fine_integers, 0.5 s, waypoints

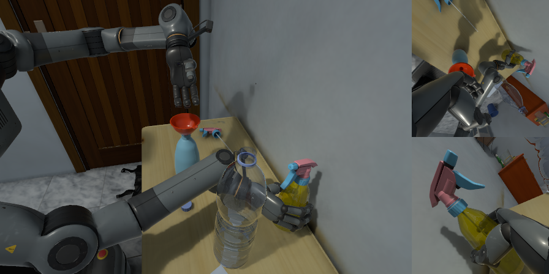R 815 -167 831, 97 3 -23, 3 -100 -1, 42, tips 16 18 122, 26 73 123, 6 80 124, -16 88 121. L 568 23 1077, -7 -100 -5, -3 -5 100, 46, tips 17 -15 123, 26 -78 125, 6 -78 124, -15 -78 121. Camera 490 -455 1302, 19 78 -60, 97 -23 1
81459,-16695,83129,-24391,-292,-19359,4232,1586,1776,12216,2598,7336,12303,560,7981,12430,-1628,8819,12128,56824,2263,107706,16213,-797,-281,4576,1696,-1542,12326,2634,-7761,12478,560,-7776,12417,-1539,-7826,12094

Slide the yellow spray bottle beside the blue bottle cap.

74900,-9200,83895,-22770,-3673,-18130,2650,2262,6673,10203,2306,4025,11195,560,5558,11739,-1522,7740,12005,52186,-2687,107477,17819,-10346,-207,4596,1702,-1522,12326,2686,-7761,12477,560,-7779,12413,-1495,-7844,12096
